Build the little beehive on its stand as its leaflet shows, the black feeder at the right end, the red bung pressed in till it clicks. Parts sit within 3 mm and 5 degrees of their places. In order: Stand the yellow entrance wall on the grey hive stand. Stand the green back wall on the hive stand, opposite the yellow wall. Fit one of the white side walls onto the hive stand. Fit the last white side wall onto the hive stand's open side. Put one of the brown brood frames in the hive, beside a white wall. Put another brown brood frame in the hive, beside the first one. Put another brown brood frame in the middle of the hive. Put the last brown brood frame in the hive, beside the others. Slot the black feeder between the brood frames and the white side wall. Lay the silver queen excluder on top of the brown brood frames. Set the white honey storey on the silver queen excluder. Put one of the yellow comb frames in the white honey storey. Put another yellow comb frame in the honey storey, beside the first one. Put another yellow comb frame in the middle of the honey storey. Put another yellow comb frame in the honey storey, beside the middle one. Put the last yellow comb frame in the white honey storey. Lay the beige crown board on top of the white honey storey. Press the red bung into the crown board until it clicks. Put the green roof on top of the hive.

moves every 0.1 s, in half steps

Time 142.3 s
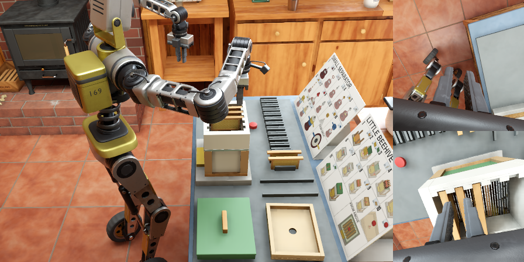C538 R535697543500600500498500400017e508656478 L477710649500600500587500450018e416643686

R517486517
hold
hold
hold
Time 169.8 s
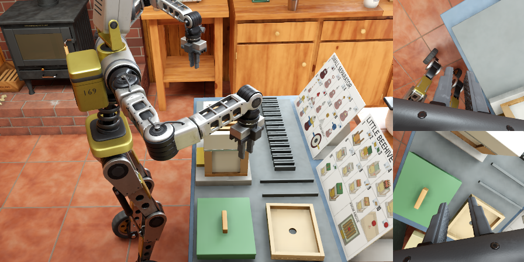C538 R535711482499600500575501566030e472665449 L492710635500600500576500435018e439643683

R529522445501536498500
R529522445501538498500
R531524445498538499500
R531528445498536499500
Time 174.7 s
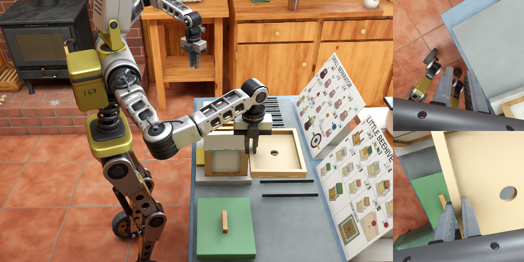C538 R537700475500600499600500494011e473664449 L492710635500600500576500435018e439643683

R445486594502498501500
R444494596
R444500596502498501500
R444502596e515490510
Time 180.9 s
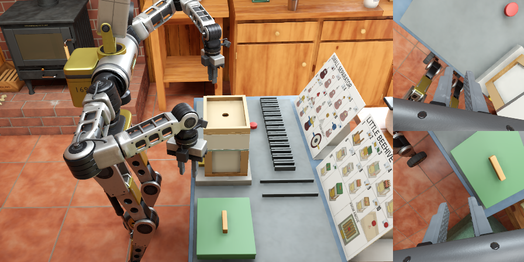C538 R485710461500600500592500461030e420666434 L512710599500600500546500411018e481643663

L499500502 B500500445
B500500456
B500500469
R502500501 L499500502 B500500484
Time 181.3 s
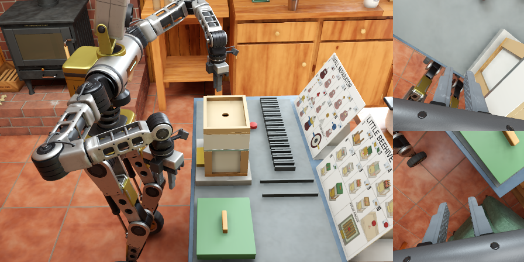C538 R471710451500600500586500449030e402666434 L516710585500600500534500406018e494643653

R504500501
L501500503
hold
hold
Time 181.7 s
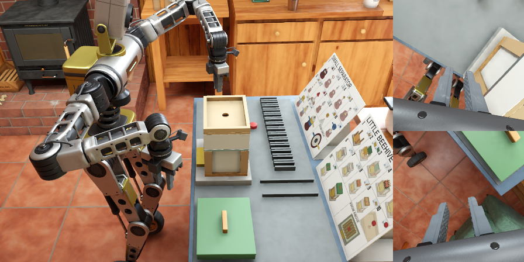C538 R470710451500600500586500448030e401666434 L516710585500600500533500406018e494643653

L502502501500502500503
L510512502500506500500
L521524502500514500504
L535540503500522500500
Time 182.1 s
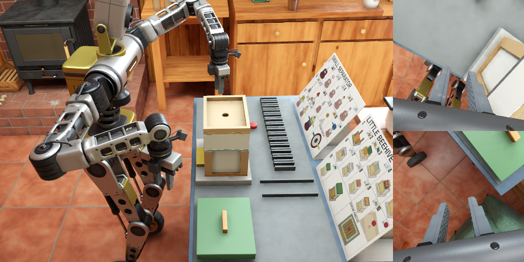C538 R470710451500600500586500448030e401666434 L518713585500600500528500404025e495645652

L547552506500530500506
L553560508500534500500
L555562509500536500505
L557564508499536497500
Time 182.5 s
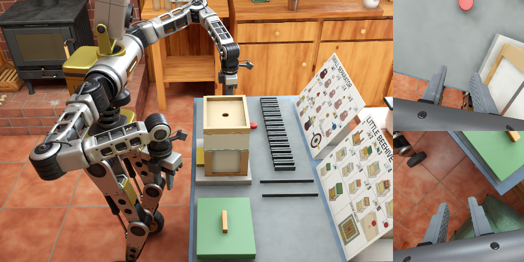C538 R470710451500600500586500448030e401666434 L529725587499600500504500400036e499652649

L557564508499536497506
L555562507500536500500
L557562508500536500505
L557562508499536497500
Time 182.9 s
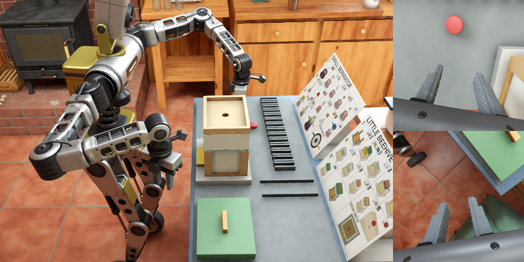C538 R470710451500600500586500448030e401666434 L542739588499600500477500403047e502661644

L555562507499536497505
L553558508501536498500
L547554506500532500500
L537540504500524500500
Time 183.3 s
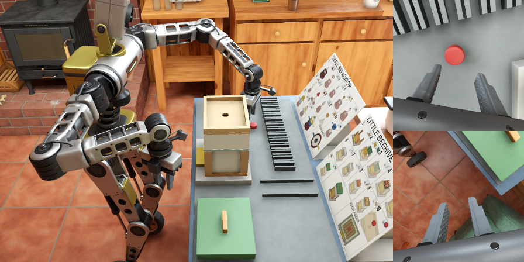C538 R470710451500600500586500448030e401666434 L553752590499600500453500412052e505670636

L525526503499516497500
L513512501499508497500
L504504500500502500503
hold
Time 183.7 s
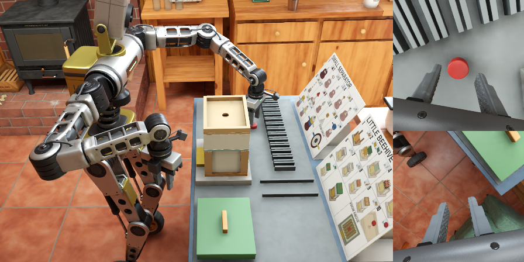C538 R470710451500600500586500448030e401666434 L556755590499600500447500415055e505673634

hold
hold
hold
L497510501
L497522503500500500493
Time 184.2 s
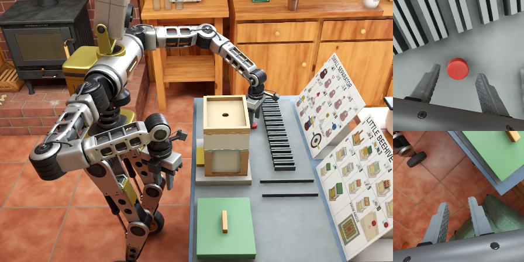C538 R470710451500600500586500448030e401666434 L556757590499600500447500415055e505673634

L497530503
L500530500500500500492
L500522500
L500512500
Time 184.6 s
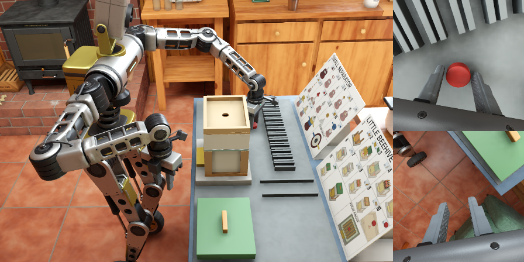C538 R470710451500600500586500448030e401666434 L556762591499600500447500415042e505677632

hold
hold
L500500500501500498492
hold
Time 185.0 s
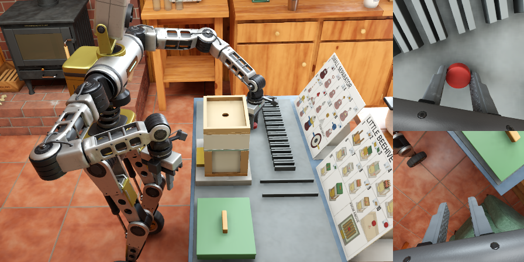C538 R470710451500600500586500448030e401666434 L556762591500600500447500415035e505677632

hold
hold
L500500500499500502490
L500500500499500502490
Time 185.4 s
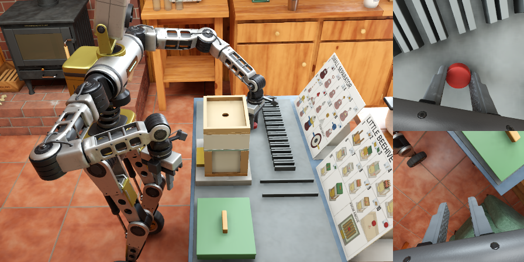C538 R470710451500600500586500448030e401666434 L556762591500600500447500415034e505677632

L500500500500500500490
L500500500500500500490
L500488500500500500490
L500468500
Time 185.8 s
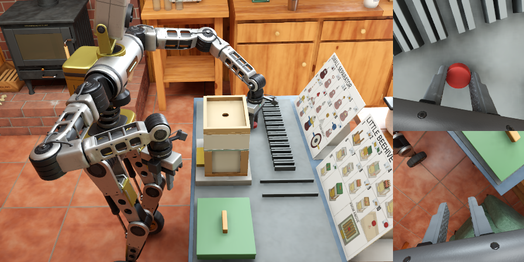C538 R470710451500600500586500448030e401666434 L556761591500600500447500415034e505677632

L500440500e500460515
L500414500e499444519
L500396500
L500390500
